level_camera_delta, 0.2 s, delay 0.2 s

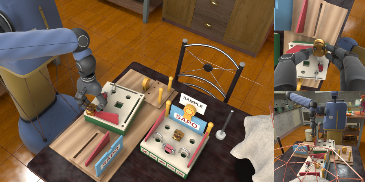R -172 955 772, 0 100 0, -92 0 39, 40, tips 0 -32 177, 15 30 178, -15 31 178. Base. Camera 1139, 3 74 67, 100 -3 0

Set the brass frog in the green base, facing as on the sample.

R526494519500534500485t500513496i500489497m500488497 B500500500
